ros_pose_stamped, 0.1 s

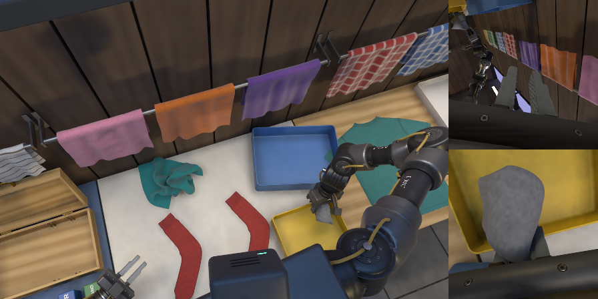R 262 -420 87, -20 18 -96, 8 98 17, 15. L 316 210 190, 42 -91 0, 83 39 39, 19. Camera 111 17 1284, 38 -17 -91, -39 -92 0
right_pose: {position: {x: 0.2620, y: -0.4204, z: 0.0871}, orientation: {x: -0.030, y: -0.990, z: -0.087, w: 0.102}}
right_gripper: {position: 0.0154}
left_pose: {position: {x: 0.3163, y: 0.2104, z: 0.1896}, orientation: {x: 0.488, y: 0.509, z: -0.255, w: 0.661}}
left_gripper: {position: 0.0186}

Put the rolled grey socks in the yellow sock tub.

right_pose: {position: {x: 0.2613, y: -0.4224, z: 0.0820}, orientation: {x: -0.025, y: -0.990, z: -0.091, w: 0.101}}
right_gripper: {position: 0.0111}
left_pose: {position: {x: 0.3164, y: 0.2107, z: 0.1895}, orientation: {x: 0.488, y: 0.509, z: -0.256, w: 0.661}}
